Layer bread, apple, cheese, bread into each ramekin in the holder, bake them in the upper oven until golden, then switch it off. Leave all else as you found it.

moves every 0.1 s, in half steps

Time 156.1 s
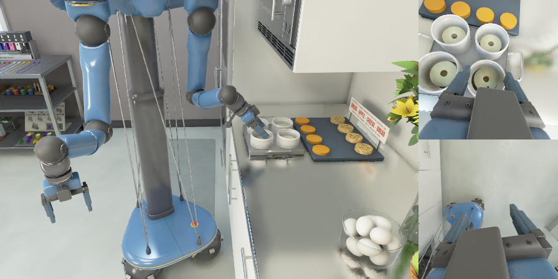C530 R393662417500600500412500453094e393630496 L558651527569573501501500400078e480635596

hold
L501490504498502501500
L505474506498506501500
L518464516500510500500
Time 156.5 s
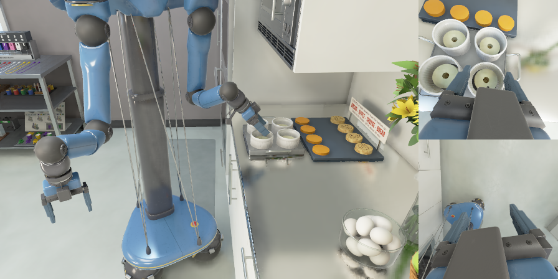C530 R393662417500600500412500453094e393630496 L559647527568573499498500400078e480635595

L540464530500512500500
L560472541500512500500
L575482550499514498500
L583494556499516498500
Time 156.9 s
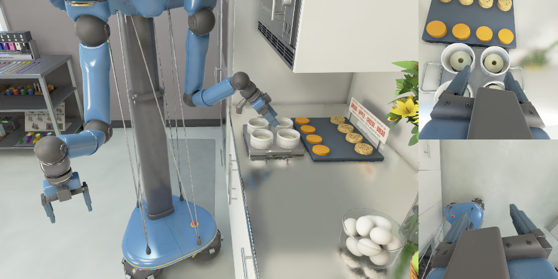C530 R393662417500600500412500453094e393631496 L573641536568573491488499401078e477635591

L584504565502518499500
L584512571502518499500
L582520575500516500500
L579526580500516500500
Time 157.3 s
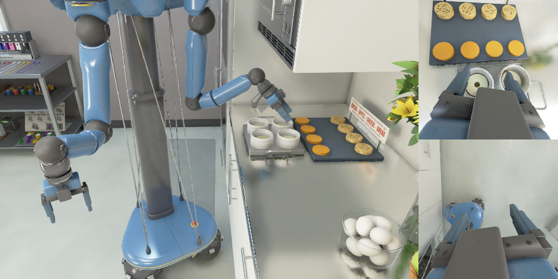C530 R393662417500600500412500453094e393631496 L591644550566573483475500403078e479636582

L576530583500518500500
L571534584500518500500
L568536584500516500500
L563538580500514500500
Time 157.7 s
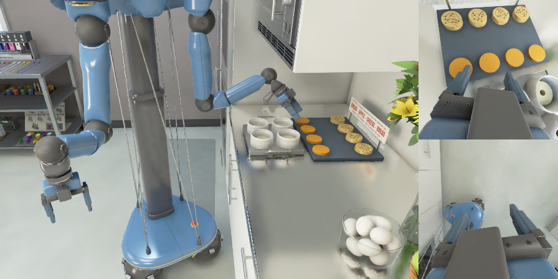C530 R393662417500600500412500453094e393630496 L607651568563573474462499408078e492637579

L558538577500514500500
L547532567503512500500
L537526555503510500500
L522518536500506500500
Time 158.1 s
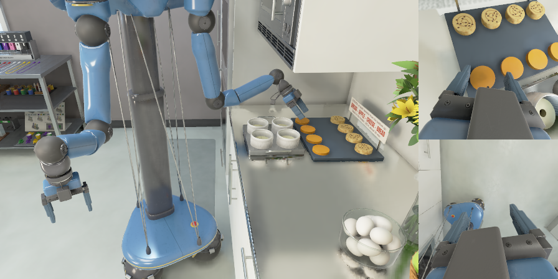C530 R393662417500600500412500453094e393630496 L617657581561573468454500411078e504635583

L508508516500502500500
hold
hold
hold
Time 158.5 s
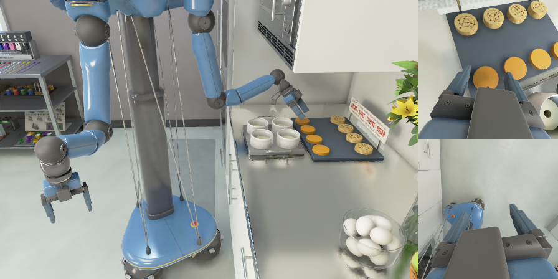C530 R393662417500600500412500453094e393630496 L617657582560573468453500412078e505635584

L500518503
L500534503
L500538503
L498530504
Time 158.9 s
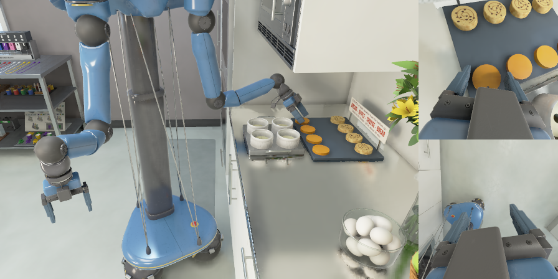C530 R393662417500600500412500453094e393631496 L617663582560573468453500412078e504635583

L498518504
hold
hold
L498500501500500500486
hold
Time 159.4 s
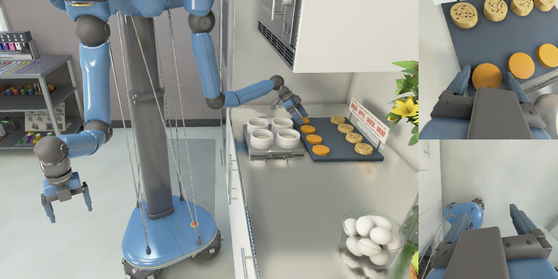C530 R393662417500600500412500453094e393631496 L617665582560573468453500411078e504635583

hold
L498502504
hold
hold
L500500503
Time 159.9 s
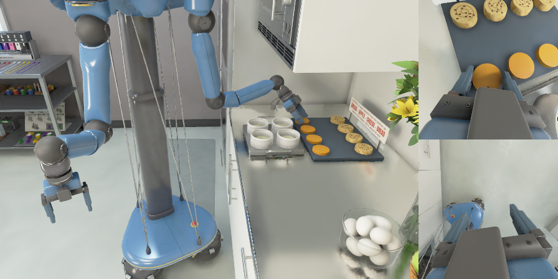C530 R393662417500600500412500453094e393630496 L617665582560573468453500412066e504635583

L498486501500492500500
L493468498500484500500
L480458485500478500500
L467454470500474500500
